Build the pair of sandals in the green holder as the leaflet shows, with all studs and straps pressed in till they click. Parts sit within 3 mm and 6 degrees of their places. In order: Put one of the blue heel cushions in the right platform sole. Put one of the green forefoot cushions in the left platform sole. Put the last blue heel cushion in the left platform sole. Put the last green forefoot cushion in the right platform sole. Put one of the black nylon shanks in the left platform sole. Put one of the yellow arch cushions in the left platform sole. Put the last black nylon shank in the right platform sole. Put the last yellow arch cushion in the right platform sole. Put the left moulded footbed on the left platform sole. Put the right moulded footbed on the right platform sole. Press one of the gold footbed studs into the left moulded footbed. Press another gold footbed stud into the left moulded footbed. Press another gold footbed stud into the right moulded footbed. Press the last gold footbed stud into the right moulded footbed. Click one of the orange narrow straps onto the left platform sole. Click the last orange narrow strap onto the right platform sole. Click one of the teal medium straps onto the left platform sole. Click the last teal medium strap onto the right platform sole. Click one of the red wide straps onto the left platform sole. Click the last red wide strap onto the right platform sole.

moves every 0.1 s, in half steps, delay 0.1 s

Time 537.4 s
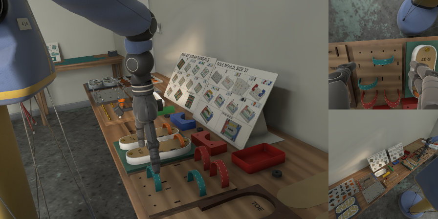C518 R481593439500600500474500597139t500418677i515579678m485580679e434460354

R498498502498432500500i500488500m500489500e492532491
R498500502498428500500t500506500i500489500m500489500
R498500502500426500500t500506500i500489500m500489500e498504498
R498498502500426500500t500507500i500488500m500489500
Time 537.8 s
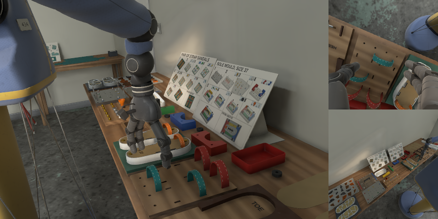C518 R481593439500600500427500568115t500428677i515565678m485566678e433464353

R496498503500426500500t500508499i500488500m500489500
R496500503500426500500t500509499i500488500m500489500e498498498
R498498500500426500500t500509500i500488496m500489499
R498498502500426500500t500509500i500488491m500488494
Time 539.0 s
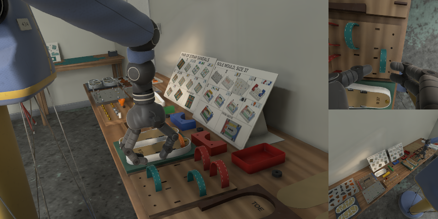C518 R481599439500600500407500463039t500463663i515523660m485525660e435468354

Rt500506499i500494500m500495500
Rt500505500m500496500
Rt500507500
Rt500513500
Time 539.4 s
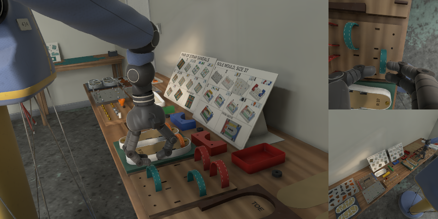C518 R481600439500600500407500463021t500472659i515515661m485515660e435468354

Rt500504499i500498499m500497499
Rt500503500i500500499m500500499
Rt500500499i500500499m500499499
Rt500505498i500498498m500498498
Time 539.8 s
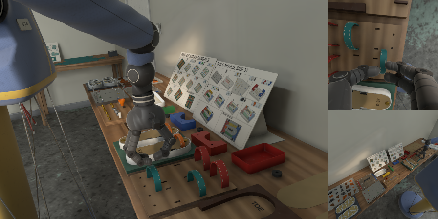C518 R481600439500600500407500464011t500480659i515513660m485513660e435468354

Rt500504500i500501500m500501500
Rt500502500i500499500m500499500
Rt500504498i500497499m500498499
Rt500501500i500500501m500500501
R498496502t500501501i500502501m500502501
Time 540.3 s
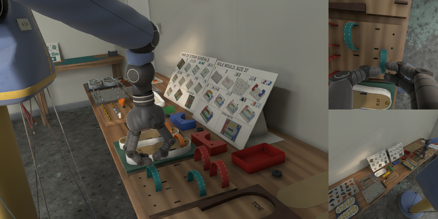C518 R481600439500600500407500464005t500484658i515512659m485512659e435468354

hold
hold
hold
R496500503
R494504503
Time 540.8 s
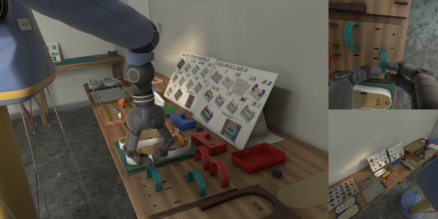C518 R481600439500600500407500464006t500485658i515513660m485513660e435468354

R494508503500498500500
R496508501
R498508500
R498508502
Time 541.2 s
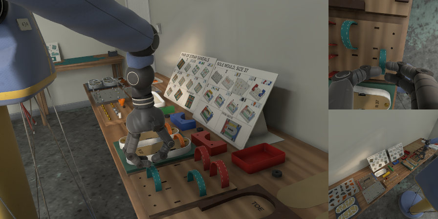C518 R480602439500600500407500463006t500485658i515514660m485514660e435469354

R498508502
R498506502
R498504502
R498502502
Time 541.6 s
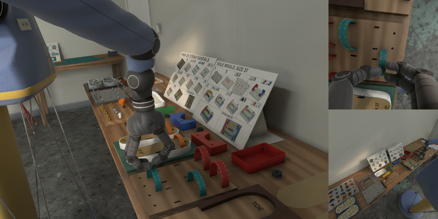C518 R480604439500600500407500463006t500485658i515514660m485514660e435470354

R498502502
R498502500
R496502501
hold
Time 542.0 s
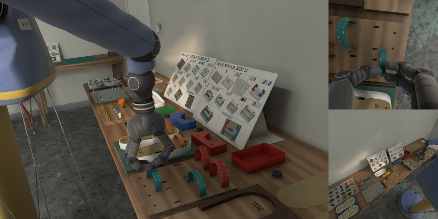C518 R480605439500600500407500463006t500485658i515514660m485514660e436471354

R498496502
hold
hold
hold
hold
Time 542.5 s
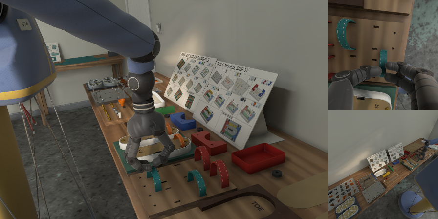C518 R480605439500600500407500463006t500485658i515514660m485514660e436471354

hold
R498484502t500497500i500503500m500503500
R498474502t500491500i500510500m500510500
R498480502t500491500i500509500m500509500
hold
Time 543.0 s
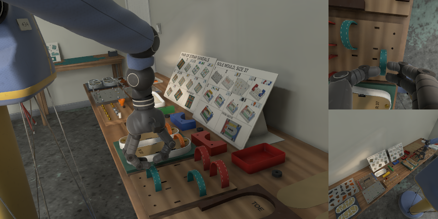C518 R481602439500600500407500463017t500480658i515519660m485519660e435470354

R498498502
hold
hold
R498506502
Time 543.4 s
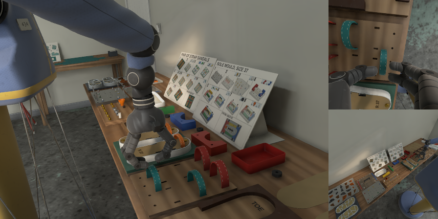C518 R481602439500600500407500463025t500475658i515523660m485523660e435470354

R498516502500502500500
R498518502
R498512502
R498506502
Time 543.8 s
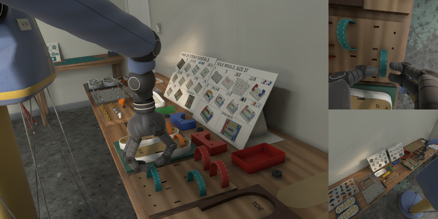C518 R481605439500600500407500464025t500475658i515523660m485523660e436471354

hold
hold
hold
R496496501t500506500i500495500m500495500
R496496501500498500500
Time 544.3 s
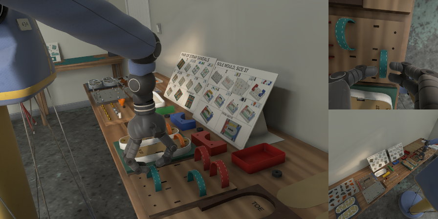C518 R481606439500600500407500464025t500475658i515523660m485523660e436472354

Rt500506500i500495500m500495500
Ri500495500m500495500
Rt500502500i500495500m500495500
Rt500502500i500495500m500495500
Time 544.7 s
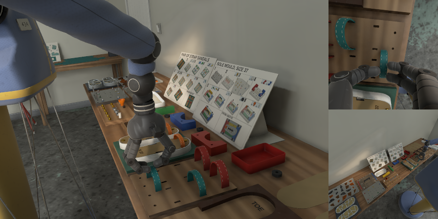C518 R480606439500600500407500463013t500482659i515517660m485517660e436472354

Rt500500499i500499499m500499499
Rt500504496i500497497m500497497
Rt500508495i500494496m500495496
Rm500494496
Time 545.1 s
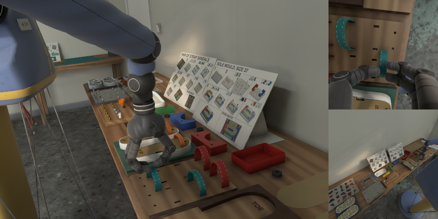C518 R480606439500600500407500463012t500481658i515516660m485516660e436472354

Rt500509496i500492497m500492497
hold
R498494502
R498482502i500492496
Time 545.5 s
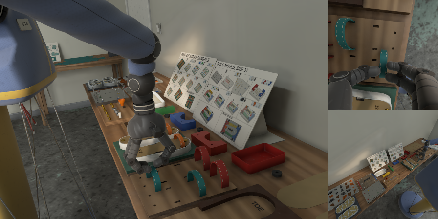C518 R480606439500600500407500463012t500482658i515516660m485516660e436472354

R499466504
R499448516
R500438533e512470510
R500450565e542470531
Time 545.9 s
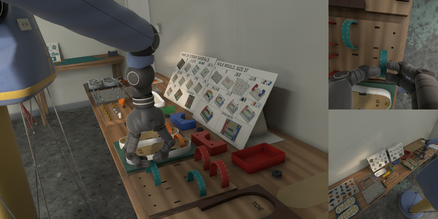C518 R481600440500600500407500463012t500482659i515516661m485516661e435469354

R503470593e571482554
R502488609500502502500e584492568
R502494609500502500500
R502496609
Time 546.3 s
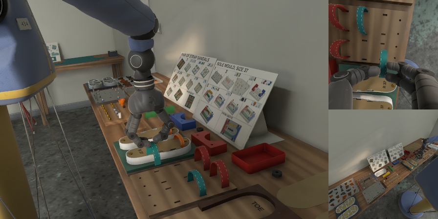C518 R481593457500600500407500463012t500482659i515516661m485516661e449464365

R502496609
R502496609e575500588
R502498609502502500500e570498591
R502498611
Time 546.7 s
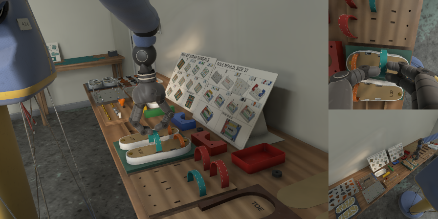C518 R482593480500600500407500464011t500482659i515516661m485516661e466464384

R500498610
R501496606
R501496602e547506591
R500498586502502500500e536502573
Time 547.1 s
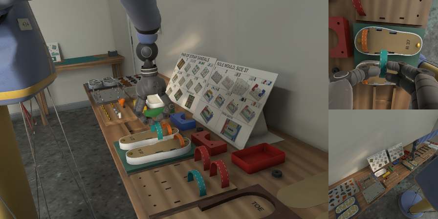C518 R482593503500600500406500465011t500482659i515516661m485516661e480465405

R500498565
R498506535
R498514513
R498510502500500498500
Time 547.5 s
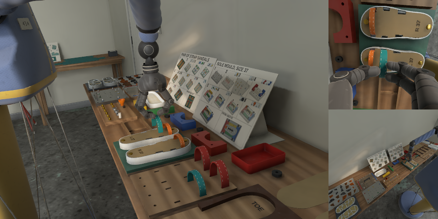C518 R482594517500600500406500465011t500482659i515516661m485516661e486466418

R498504500
hold
R498498502
hold
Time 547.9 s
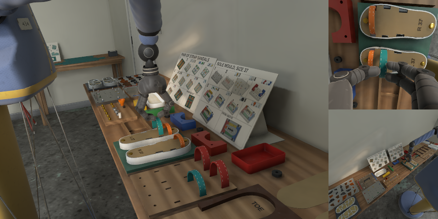C518 R483595517501600500406501465011t500482659i515516661m485516661e487467419

hold
R496498503500498500500
R496500503
R496502503
R498504502
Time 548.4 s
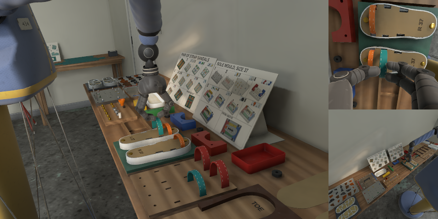C518 R483596517501600500406501465012t500482659i515516661m485516661e487467419

R498506502
R498508502
R498508502
R498506502
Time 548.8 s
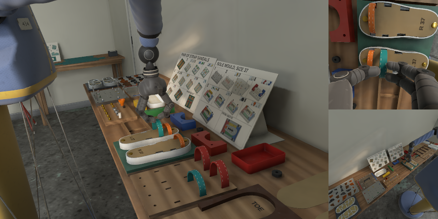C518 R483598517500600500406501465012t500482659i515516661m485516661e487468420

R496506501
R496506501
R498506502
hold
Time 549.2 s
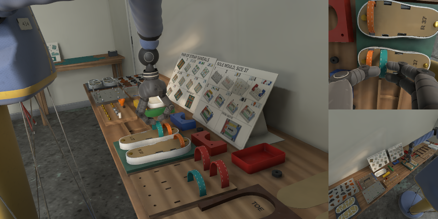C518 R482600517501600500406501465012t500482659i515516661m485516661e487470420

hold
hold
R496500501t500511494i500489494m500489494
R498504500t500512493
R498506502t500513493i500488493m500488493
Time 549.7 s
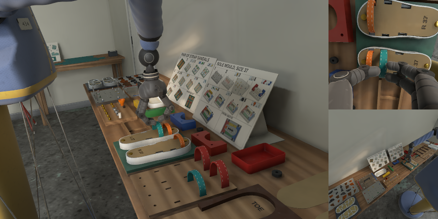C518 R482600517501600500406501465011t500482659i515516661m485516661e487470420

R498506502
R496508503
R496512503
R498514502
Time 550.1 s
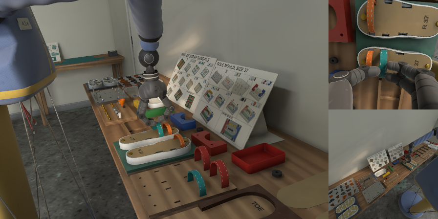C518 R483601517501600500406501465012t500482659i515516660m485516660e487471420

R498518500
R496520501
R498498502500500500500
R498498502
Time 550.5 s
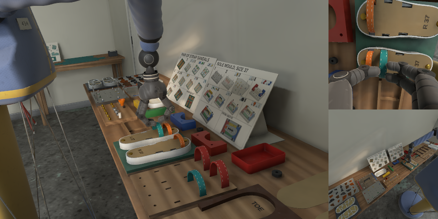C518 R483601517501600500406501465012t500481658i515516660m485516660e487472420

hold
hold
hold
hold
R498498502
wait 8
Rt500509495i500491496m500492496
Rt500502499i500498499m500498499
R496500503t500499500i500501500m500501500
Rt500497500i500503500m500503500
Rt500496500i500504500m500504500
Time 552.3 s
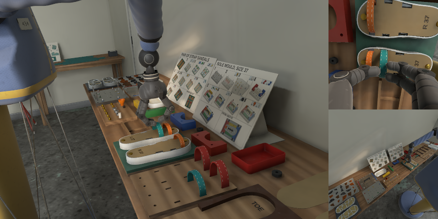C518 R483601517501600500407501465012t500482658i515516660m485516660e487471420

Rt500495500i500505500m500505500
Rt500497500
hold
hold
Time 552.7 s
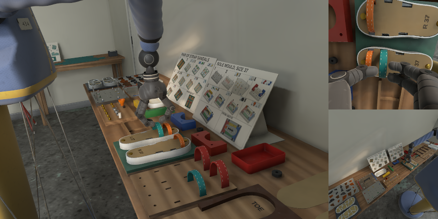C518 R482601517501600500407501465022t500477658i515521660m485521660e487472420

hold
R498496502
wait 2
R498484500t500499500i500501500m500501500
R499472496
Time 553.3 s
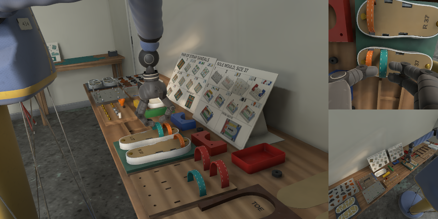C518 R483601517501600500407501465022t500477658i515522660m485522660e487471420

R507476472m500501500
R516490444
R525496418
R532498407e453492409
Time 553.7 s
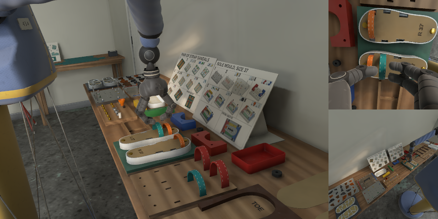C518 R484597511501600500407501465024t500476658i515522660m485523660e484469413

R532498400e449492412
R530498401498502502500e447496414
R531494403e446496418
R531500403e445500423
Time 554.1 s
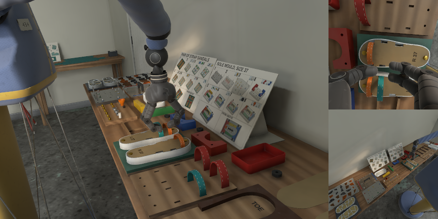C518 R492597488500600501406500465024t500476658i515522660m485523660e471467390

R532498400e444496427
R530498401e445496433
R532496400e446498439
R532496400e447502445
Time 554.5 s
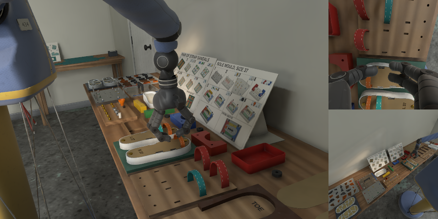C518 R499597469500600501406500465024t500476658i515522660m485523660e462466378

R530498401e448504449
R531498403e450502452
R531498405498502498500e456500459
R528498411e461502467
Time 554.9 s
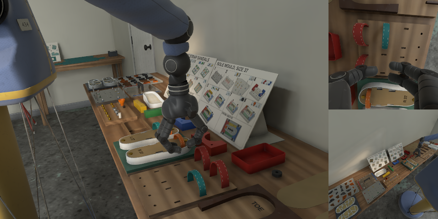C518 R506597448500600501406500465024t500476658i515522660m485523660e451466367

R521502427e469506473
R517506448
R509514472
R501518494
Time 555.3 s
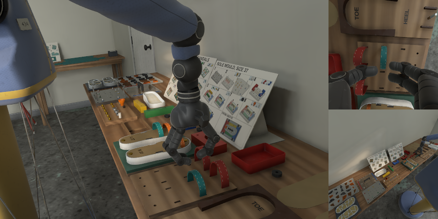C518 R512599431500600500406500466024t500476658i515522660m485523660e444466361

R498510502
hold
R498498502500500500500
hold
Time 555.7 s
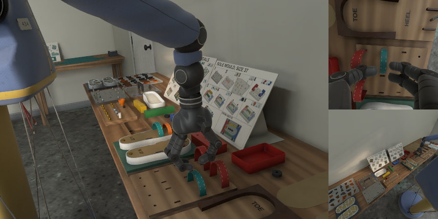C518 R512601430500600500406500466024t500476658i515522660m485523660e444468361

hold
R496508501
R496518501
R496520501
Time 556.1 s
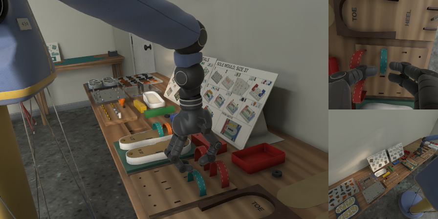C518 R512603430500600500406500466024t500476658i515522660m485523660e445468361

R498514502
R498512502
R498510502
hold
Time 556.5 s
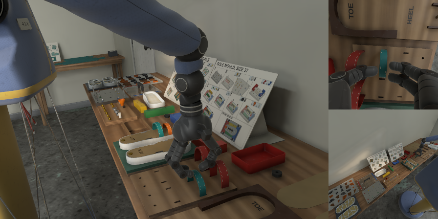C518 R512607430500600500406500466024t500476658i515522660m485523660e445470362

hold
hold
R496496501t500505500i500495500m500495500
hold
Rt500505500i500495500m500495500
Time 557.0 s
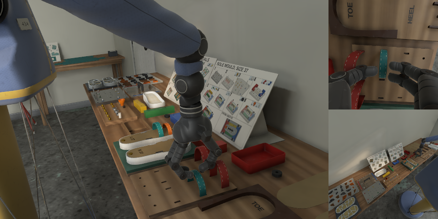C518 R512608430500600500406500466023t500477658i515522660m485522660e445471362

Rt500503500i500494499m500495499
Rt500503501i500495500m500495500
Rt500503500i500495500m500495500
Rt500500499i500499499m500499499
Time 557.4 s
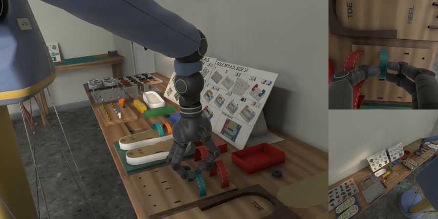C518 R512607430500600500406500466012t500481659i515516660m485516660e445471362

Rt500504496i500496497m500497497
Rt500507495i500494496m500494496
Rt500508495i500493496
Rt500509495i500492496m500492496
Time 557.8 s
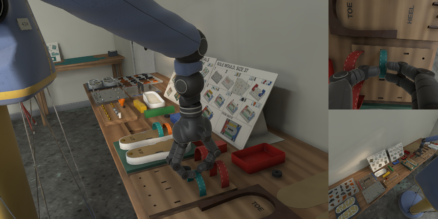C518 R512608430500600500406500466012t500481658i515515660m485516660e445471362

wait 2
R498492502
R498484502
R498470502
R497458505e493480495
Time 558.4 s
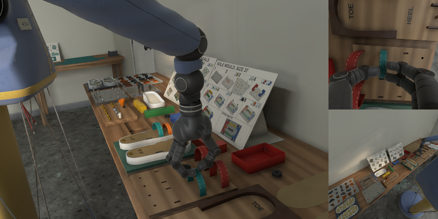C518 R512606430500600500406500466012t500481658i515515660m485516660e445470361

R493444518
R487436539
R477452571
R469474595e541488535
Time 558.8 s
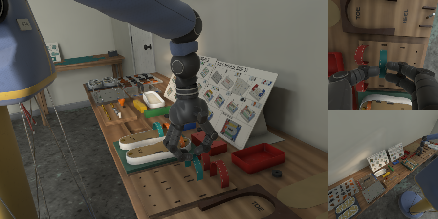C518 R510594435501600500406501466012t500481658i515515660m485516660e444465361

R465492608e553494547
R466496612e557500553
R464498610500500502500e555506553
R463496609e556506559
